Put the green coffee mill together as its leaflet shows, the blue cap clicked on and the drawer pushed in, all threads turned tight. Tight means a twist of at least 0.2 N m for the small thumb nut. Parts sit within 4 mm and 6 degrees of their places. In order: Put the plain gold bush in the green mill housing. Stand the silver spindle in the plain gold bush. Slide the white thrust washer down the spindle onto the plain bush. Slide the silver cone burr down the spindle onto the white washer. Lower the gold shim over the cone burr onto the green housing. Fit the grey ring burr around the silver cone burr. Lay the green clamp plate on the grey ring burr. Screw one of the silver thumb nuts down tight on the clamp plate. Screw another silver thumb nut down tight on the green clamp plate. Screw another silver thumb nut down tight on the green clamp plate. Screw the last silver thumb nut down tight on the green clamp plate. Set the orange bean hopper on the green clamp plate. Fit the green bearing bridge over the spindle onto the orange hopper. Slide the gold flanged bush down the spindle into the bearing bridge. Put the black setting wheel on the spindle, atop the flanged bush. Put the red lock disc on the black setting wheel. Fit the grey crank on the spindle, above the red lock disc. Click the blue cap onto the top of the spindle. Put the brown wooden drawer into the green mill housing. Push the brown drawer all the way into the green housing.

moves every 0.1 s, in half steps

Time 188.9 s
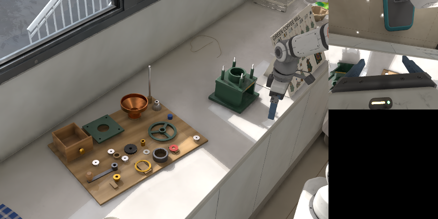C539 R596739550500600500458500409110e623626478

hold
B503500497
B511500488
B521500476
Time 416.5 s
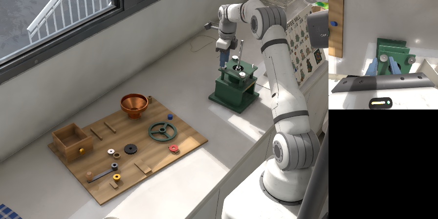C539 R563756648502600500545499589034e580664563

R462460469500474500500
R441492450500456500500
R426512440500446500500
R416522432500442500500
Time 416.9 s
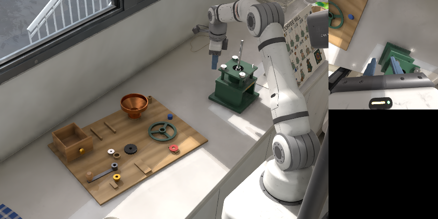C539 R550755637502600501514498599042e575657556

R414524431497442501500
R415526430497440501500
R415524430499440502500
R415524430499442502500
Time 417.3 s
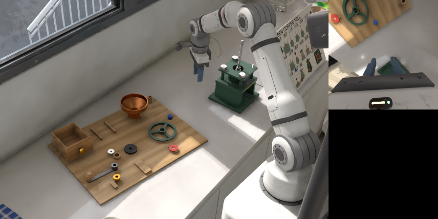C539 R532760622501600501471499596042e567654550

R414524431499442502500
R414526431499442502500
R415524430498442499500
R415524430498440499500
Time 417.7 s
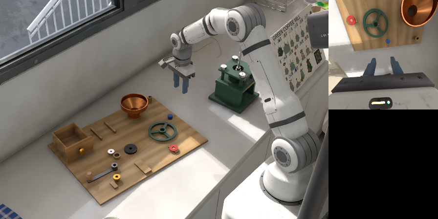C539 R514766608501600501434500575042e558654544

R414526431499440502500
R414524431499442502500
R417524431497442501500
R415526430497442501500
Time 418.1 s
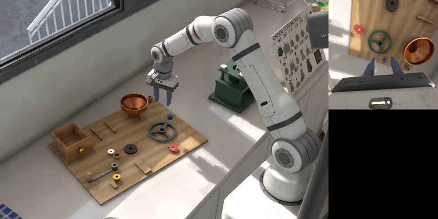C539 R496771593500600500408500540042e548655539

R414526431499442502500
R414524431500442500500
R415524430500440500500
R415524430498440499500
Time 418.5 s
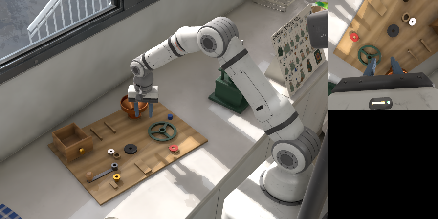C539 R478776579500600501400500498042e537660533

R416524432497442501500
R421524435499442502500
R431524443499440502500
R439526449500444500500
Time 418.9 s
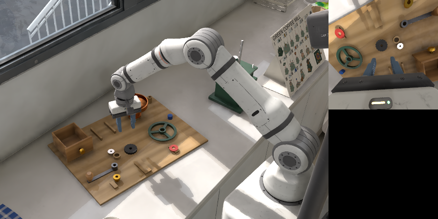C539 R462781566500600500410500456042e527666528

R442534455500458500500
R447546458500476500500
R456558463499490502500
R467556473
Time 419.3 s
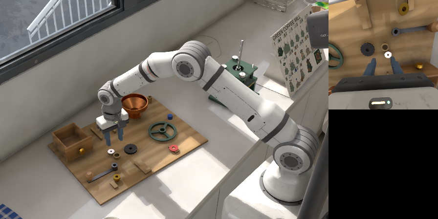C539 R452792557500600500418500442042e518675524

R479542484
R489526492
R496514495
R499508497
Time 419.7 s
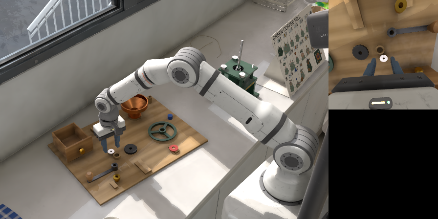C539 R449797556500600500418500442042e515680524

hold
hold
hold
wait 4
R497510501
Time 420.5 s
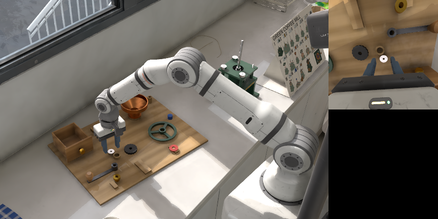C539 R449797556500600500418500442042e515680524

R496520503
R496526503
R496522503
R499516502
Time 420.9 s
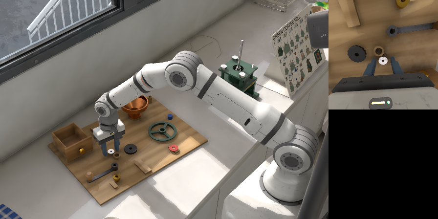C539 R448803556500600500418500442042e514684525

R500510500
hold
hold
R500498500501500498460
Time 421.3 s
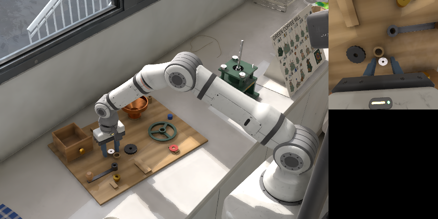C539 R448803556500600500418500442042e513685525

R500498500501500498460
R501500498500500500460
R501500498500500500462
hold
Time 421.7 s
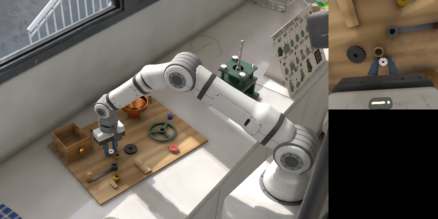C539 R449803556501600500418501442025e513685525

hold
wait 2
R500488500
R502472501
R511448506
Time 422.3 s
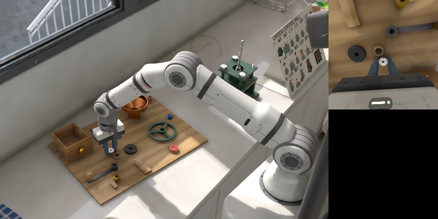C539 R448801556501600500418501442025e514683524

R526434511500498500500
R549438524498482499500
R572454534498466499500
R589464541500460500500
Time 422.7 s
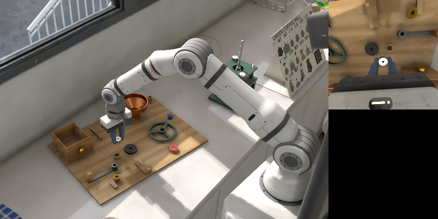C539 R458789561500600500426500433025e521672526

R595466542500460500500
R597466543500460500500
R596468545498460499500
R596468545498460499500
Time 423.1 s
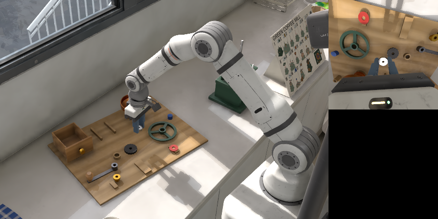C539 R478782570500600500449500414025e534660530

R598466546501460498500
R598466546501460498500
R595466546500460500500
R594468548500460500500
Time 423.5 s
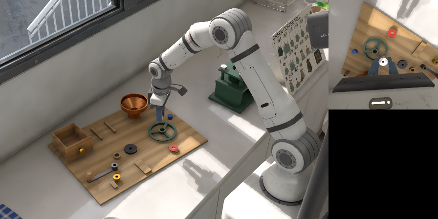C539 R498775579500600500476500403025e547652533

R593468550500460500500
R593468550499460497500
R592466553501460498500
R592468556500460500500
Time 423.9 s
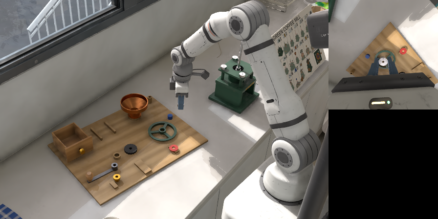C539 R518769590500600500505500400025e559646535

R592466556500460500500
R589466559500460500500
R586466560501460498500
R587468562501460498500
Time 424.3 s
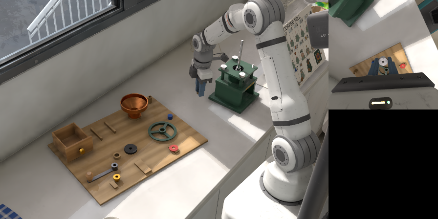C539 R537762602499600500533500406025e570644538

R587468562500460500500
R583466565502460501500
R582468567502460501500
R582468567500460500500
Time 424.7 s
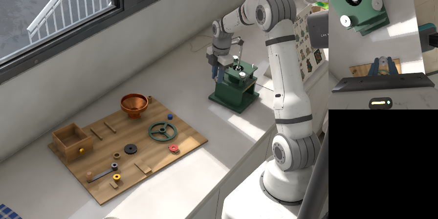C539 R555755616499600500559501419025e578644542

R583468569500460500500
R580468570500460500500
R580468570500460500500
R580468570502460501500
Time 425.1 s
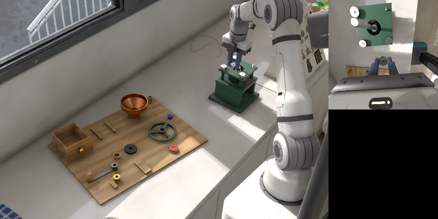C539 R572748631498600499580501440025e586648549

R580468570502460501500
R581468568500458500500
R578476567500458500500
R568506559502464501500
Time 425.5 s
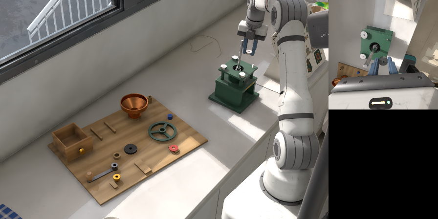C539 R589742645498600499594502466025e593655557

R554538547502474501500
R531560528
R510564510501496498500
R500550500
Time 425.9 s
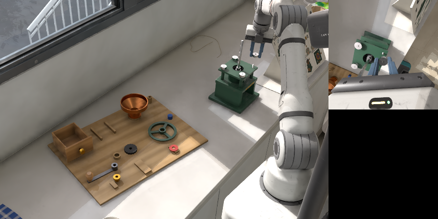C539 R596752652498600499597502478025e597663564

R498532499
R500516500
R500508500
hold
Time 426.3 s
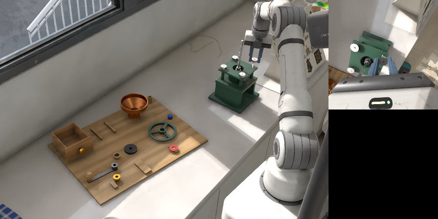C539 R596757652498600500597502478025e597664565

hold
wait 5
R500502500
R498506499
R497510501
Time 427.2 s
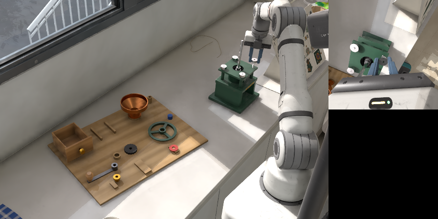C539 R596758652498600500597502478025e597664565

R497512501
R498512499
R498510499
R500510500
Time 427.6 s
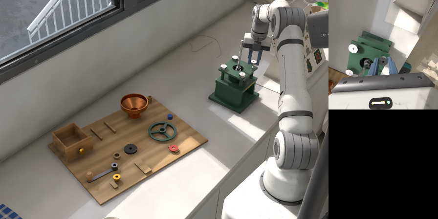C539 R596760652498600500597502478025e596665566

R500512500
R500514500
R500512500
R499510497
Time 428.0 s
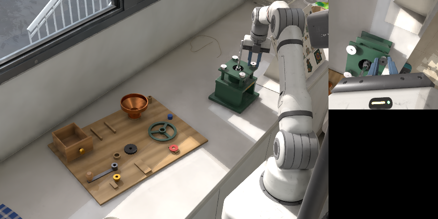C539 R596763652499600499597501478025e596666567

R498508499
R498508499
R500500500500500500500
hold
hold
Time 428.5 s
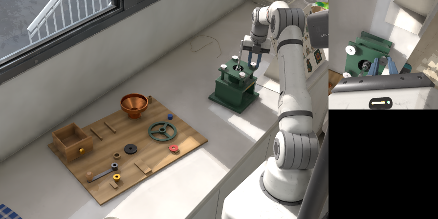C539 R596763652499600500597501478025e596666567

hold
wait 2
R498500499499546502500
R498500499497592501500
R498500499497614501500
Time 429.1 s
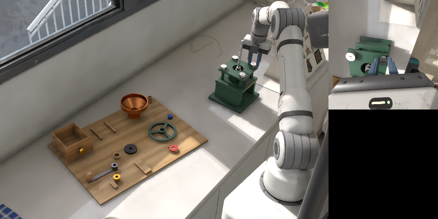C539 R596763652498600500586501448025e596666567

R499500497498616499500
R499500497498616499500
R499500497498614499500
R499500497496616500500
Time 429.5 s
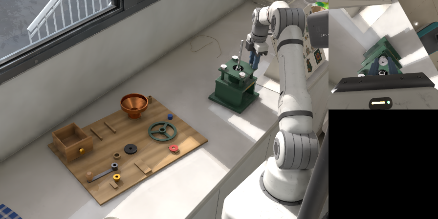C539 R596763652498600501519501402025e596666566

R500500496496616500500
R500500496496616500500
R500500496496614500500
R500500496496614500500
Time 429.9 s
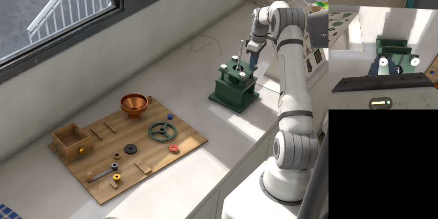C539 R596763652498600501440500420025e597666566

R498500495496616500500
R498500495496616500500
R498500495495616502500
R498500495495616502500
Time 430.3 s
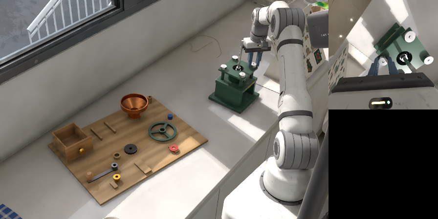C539 R596763652499600501400499491025e596666567

R497500494497616501500
R496500495497614501500
R496500495497614501500
R496500495497616501500
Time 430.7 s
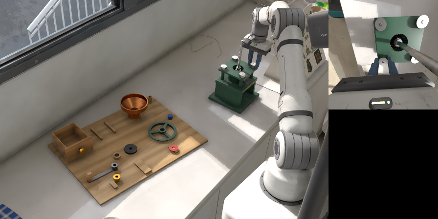C539 R596763652499600500426499568025e596666567

R496500495497616501500
R496500495497616501500
R495500497497616501500
R495500497496614500500
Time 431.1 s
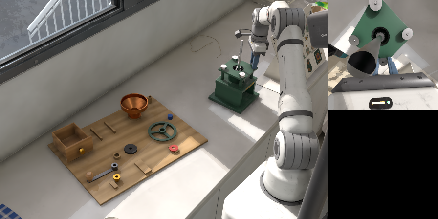C539 R596763652499600501501499600025e596666567

R496500498495614502500
R496500498497616501500
R496500498497616501500
R496500498497616501500
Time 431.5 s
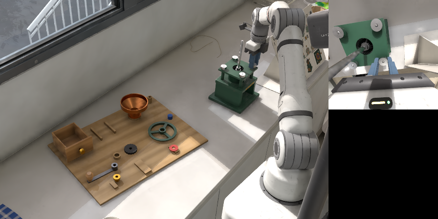C539 R596763652498600500575501566025e596666567

R496502498497600501510
R496502498497522501508
R496502498499438502500
R500498500502394501500
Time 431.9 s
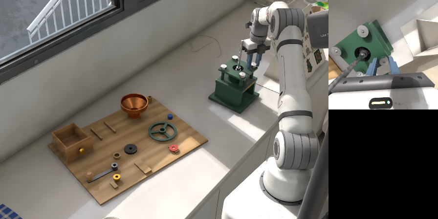C539 R595764652498600500586502550033e596666567

R503498499502386501500
R500498500502384501500
R500500500502384501500
R500500500502384501500
